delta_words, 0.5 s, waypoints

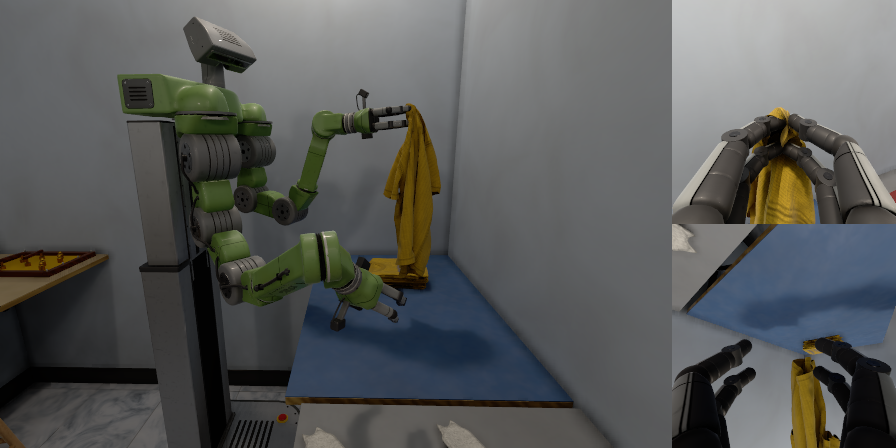R 88 344 668, 46 64 61, -80 0 60, 70, tips 18 -43 146, 18 43 146, -18 43 146, -18 -43 146. L 198 -62 985, 93 -8 -37, -37 0 -93, 0, tips 20 11 146, 18 -4 146, -18 -8 148, -18 6 147. Base. Camera 563, 0 24 97, 100 1 0

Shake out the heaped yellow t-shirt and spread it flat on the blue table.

R left 1 up 1 away 2 tipaway 0 open 1t500500500i500500500m500500500r500500500 L left 1 down 72 away 3 tipaway 0t499457466i500552441m500556438r500446439 B500500500
